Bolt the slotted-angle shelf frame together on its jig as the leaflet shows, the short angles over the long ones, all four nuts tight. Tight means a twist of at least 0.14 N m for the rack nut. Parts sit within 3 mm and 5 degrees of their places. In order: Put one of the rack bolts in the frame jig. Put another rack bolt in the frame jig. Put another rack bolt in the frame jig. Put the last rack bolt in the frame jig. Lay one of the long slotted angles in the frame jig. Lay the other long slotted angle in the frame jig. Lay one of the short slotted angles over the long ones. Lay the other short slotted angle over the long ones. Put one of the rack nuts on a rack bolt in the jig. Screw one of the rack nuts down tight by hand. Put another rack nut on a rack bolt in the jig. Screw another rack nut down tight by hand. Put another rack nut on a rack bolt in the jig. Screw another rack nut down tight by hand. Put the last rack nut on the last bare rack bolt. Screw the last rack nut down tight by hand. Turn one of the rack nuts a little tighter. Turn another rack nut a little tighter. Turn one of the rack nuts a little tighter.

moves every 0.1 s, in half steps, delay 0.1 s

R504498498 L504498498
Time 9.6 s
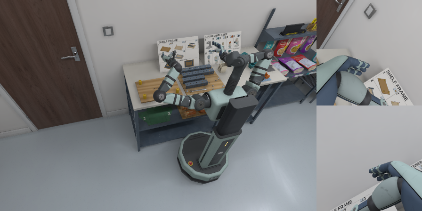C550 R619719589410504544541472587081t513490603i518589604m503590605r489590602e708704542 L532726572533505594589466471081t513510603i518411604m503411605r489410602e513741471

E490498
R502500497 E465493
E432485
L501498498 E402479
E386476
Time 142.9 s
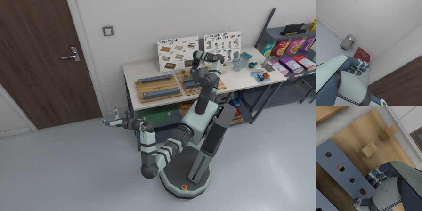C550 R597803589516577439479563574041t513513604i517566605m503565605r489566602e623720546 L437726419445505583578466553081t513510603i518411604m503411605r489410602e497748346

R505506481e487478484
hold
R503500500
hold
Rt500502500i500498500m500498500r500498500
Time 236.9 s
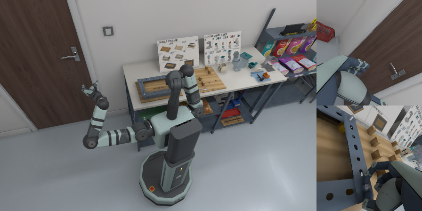C550 R557800548500600500558500582000t507530590i523546592m506537560r492534553e553697484 L397726481494505600594466507081t513510603i518411604m503411605r489410602e413748388

Rt505504498i496495497
Rt505504498
Rt506504498i496495497
Ri496495497
Rt506505497
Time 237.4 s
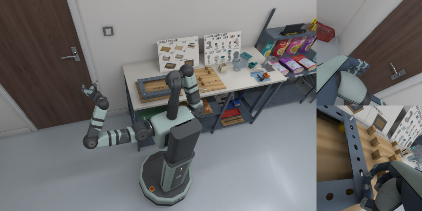C550 R557800548500600500558500582001t510528591i519547592m506537560r492534553e553697484 L397726481494505600594466507081t513510603i518411604m503411605r489410602e413748388

Ri498495497
Rt505506497
Rt502500500i499500500
Rt501499499i499503499
Rt501497499i499505499
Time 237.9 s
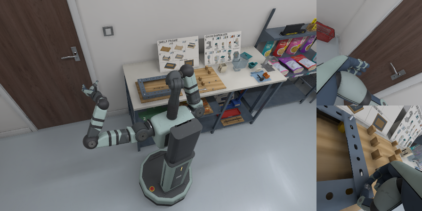C550 R557800547500600500558500582004t515526591i515549592m506537560r492534553e553697484 L397726481494505600594466507081t513510603i518411604m503411605r489410602e413748388

Rt500498499i501504499
Rt496499500i504501500
Rt492501500i508498500
Rt490502500i508496500
Rt493503500i505496500
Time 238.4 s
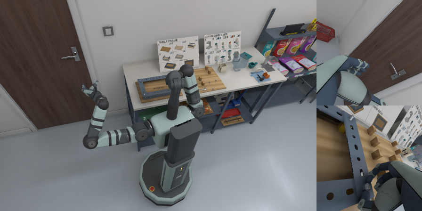C550 R557800548500600500557500582006t508525590i522551591m506537560r492534553e553697484 L397726481494505600594466507081t513510603i518411604m503411605r489410602e413748388

Rt498505500i500495500
Rt504507499i497493498
Rt506508498i496492497
Rt506505499
Ri496495498
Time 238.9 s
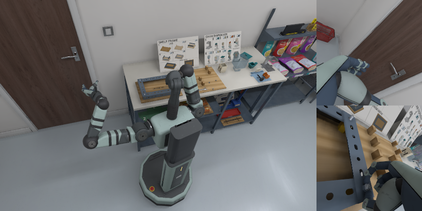C550 R557800548500600500558500582000t507530590i523546592m506537560r492534553e553697484 L397726481494505600594466507081t513510603i518411604m503411605r489410602e413748388

Rt506504498i495495497
Rt506504498
Rt507504497
Ri497495497
Rt507505497
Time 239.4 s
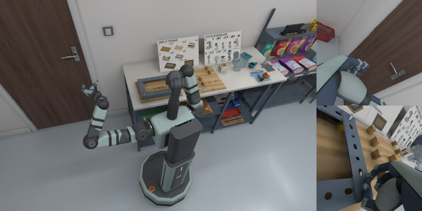C550 R557800547500600499558500582001t510528590i518547592m506537560r492534553e554697484 L397726481494505600594466507081t513510603i518411604m503411605r489410602e413748388

Rt507505497
hold
Rt503499500i499502500
Rt502497500i499505500
R498500502
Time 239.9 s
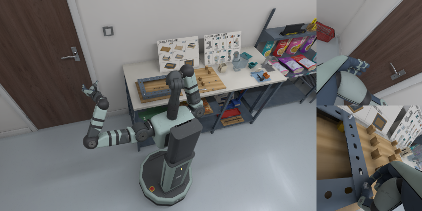C550 R557800547500600500558500582005t514526590i515550592m506537560r492534553e553697484 L397726481494505600594466507081t513510603i518411604m503411605r489410602e413748388

Rt498498499i503503499
Rt493500500i506500500
Rt490502500i509498500
Rt492503500i507496500
Rt497504499i503495499
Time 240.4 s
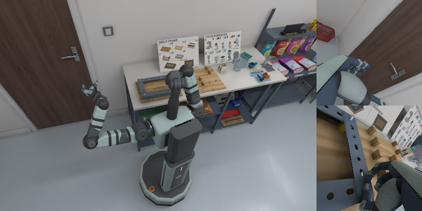C550 R557800548500600500557500582006t507525590i522551592m506537560r492534553e553697484 L397726481494505600594466507081t513510603i518411604m503411605r489410602e413748388

Rt503506499i498493498
Rt505508498i495492497
Rt506506499
Ri496495498
hold
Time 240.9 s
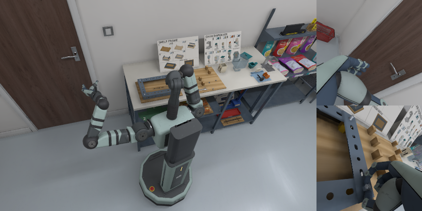C550 R557800548500600500558500582000t508530590i522546592m506537560r492534553e553697484 L397726481494505600594466507081t513510603i518411604m503411605r489410602e413748388

Rt505504498
Rt506504498i497495497
Rt506504497
Rt506505497i496495497
Rt506505497
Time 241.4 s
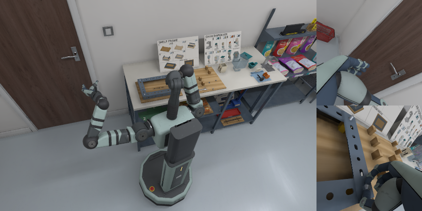C550 R557800548500600500558500582002t512528590i518547592m506537560r492534553e553697484 L397726481494505600594466507081t513510603i518411604m503411605r489410602e413748388

Rt505506497
Rt502499500i500501500
Rt501498500i500504500
Rt501497500i500505500
Rt499498499i501503499
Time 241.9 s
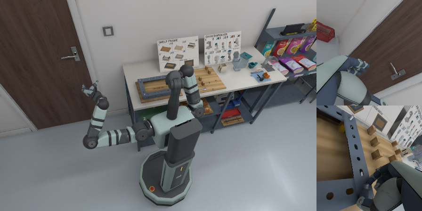C550 R557800547500600500558500582006t515525590i515551592m506537560r492534553e553697484 L397726481494505600594466507081t513510603i518411604m503411605r489410602e413748388

Rt495499500i505501500
Rt491501500i508498500
Rt490502500i508497500
Rt494504500i504496500
Rt500506499i499494499
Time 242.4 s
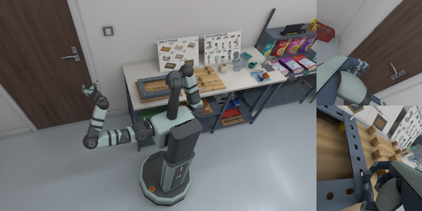C550 R557800547500600500558500582006t506525590i524550592m506537560r492534553e553697484 L397726481494505600594466507081t513510603i518411604m503411605r489410602e413748388

Rt505508499i496492498
Rt505508498i495492497
Rt505504499
Rt505504498i496495497
Rt506503498
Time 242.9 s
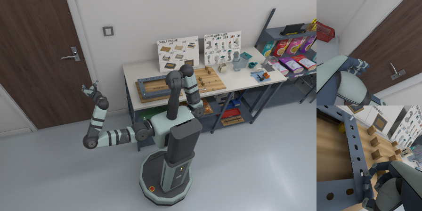C550 R557800548500600500557500582000t508530590i521546592m506537560r492534553e553697484 L397726481494505600594466507081t513510603i518411604m503411605r489410602e413748388

Ri497495497
Rt506505497
Rt506505497i498495497
Ri498495497
Rt505506497
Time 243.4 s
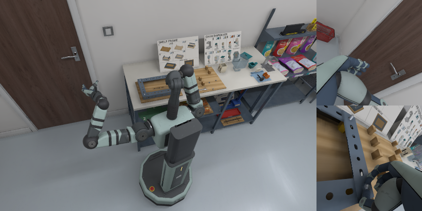C550 R557800548500600500558500582002t512527590i518547592m506537560r492534553e553697484 L397726481494505600594466507081t513510603i518411604m503411605r489410602e413748388

hold
Rt502499500i499502500
Rt501497499i498505499
Ri499505499
Rt496498500i503502500
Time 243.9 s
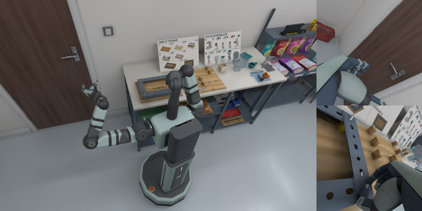C550 R557800547500600500557500582007t515525590i515552591m506537560r492534553e553697484 L397726481494505600594466507081t513510603i518411604m503411605r489410602e413748388

Rt492500500i507499500
Rt490502500i509497500
Rt493503500i506496500
Rt498504500i501495500
Rt503507499i497493498
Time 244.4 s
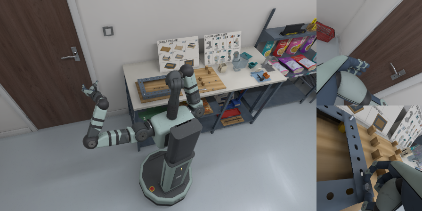C550 R557800547500600500558500582004t505526590i524549592m506537560r492534553e553697484 L397726481494505600594466507081t513510603i518411604m503411605r489410602e413748388

Rt505508498i495492497
Rt506505499
hold
Rt506504498i497495497
Rt506504498i497495497
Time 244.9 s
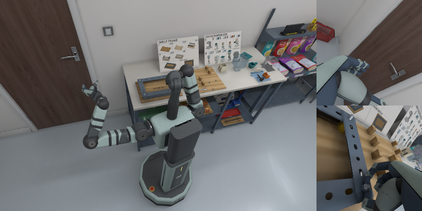C550 R557800547500600500558500582000t508529590i521547592m506537560r492534553e553697484 L397726481494505600594466507081t513510603i518411604m503411605r489410602e413748388

Rt506504498i496495497
Rt507504498
Rt507505497i497495497
Rt507505497
hold
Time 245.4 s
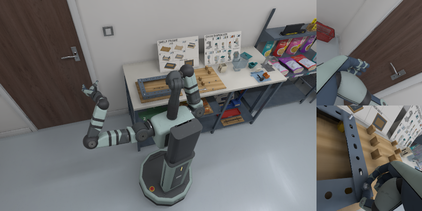C550 R557800547500600499558500582002t512527591i516547592m506537560r492534553e553697484 L397726481494505600594466507081t513510603i518411604m503411605r489410602e413748388

Rt503499500i499502500
Rt502498499i499505500
R498500502t502497500
Rt499498500i502503500
Rt494500500i506500500
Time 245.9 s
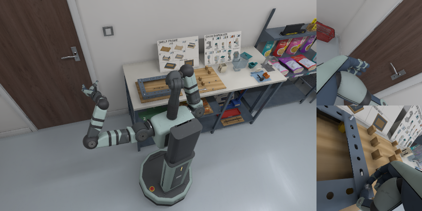C550 R557800547500600500557500582007t515525590i515552592m506537560r492534553e553697484 L397726481494505600594466507081t513510603i518411604m503411605r489410602e413748388

Rt491501500i509498500
Rt491502500i508497500
Rt495503499i503496499
Rt501506499i498494499
Rt505508498i495492497
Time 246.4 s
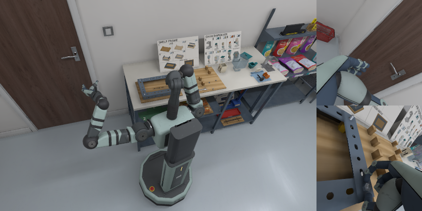C550 R557800547500600500558500582004t505527590i524549591m506537560r492534553e553697484 L397726481494505600594466507081t513510603i518411604m503411605r489410602e413748388

Rt507506499i496493498
hold
hold
Rt505504498i496495497
hold
Rt506504498i496495497
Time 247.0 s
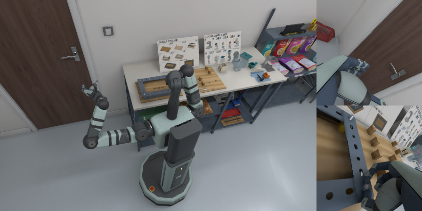C550 R557800547500600500558500582000t509529590i520547592m506537560r492534553e553697484 L397726481494505600594466507081t513510603i518411604m503411605r489410602e413748388

Ri497495497
Rt506505497
hold
Rt503500499i499500499
Rt502499499i499503499
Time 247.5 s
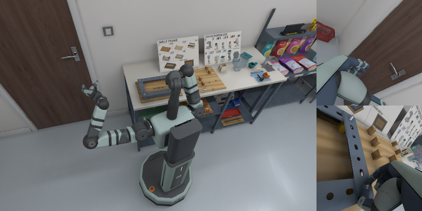C550 R557800548500600500557500582003t514527590i516548592m506537560r492534553e553697484 L397726481494505600594466507081t513510603i518411604m503411605r489410602e413748388

Rt502497500i499505500
Rt499498500i500504500
Rt495499500i504502500
Rt491501500i508499500
Rt490502500i508497500
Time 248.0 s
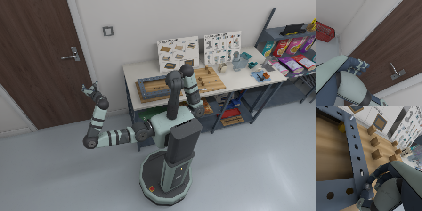C550 R557800547500600500558500582007t511525590i519552592m506537560r492534553e553697484 L397726481494505600594466507081t513510603i518411604m503411605r489410602e413748388

Rt494503500i505496500
Rt499505499i500494499
Rt504507499i497492498
Rt506508498i496492497
Rt505505499
